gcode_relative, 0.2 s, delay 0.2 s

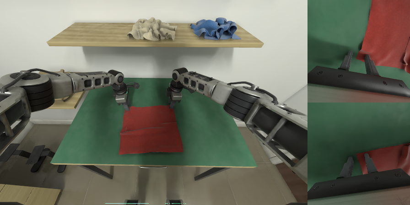R 555 -103 815, -3 10 -99, -100 -8 2, 34. L 540 156 814, -2 -10 -99, -100 -4 2, 37. Base. Head 0 50. Camera 117 0 1350, 64 0 -77, 0 -100 0

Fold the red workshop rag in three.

T1 G91 G1 X0.6 Y-0.1 Z0.1
T2 G91 G1 X0.6 Y0.0 Z0.4
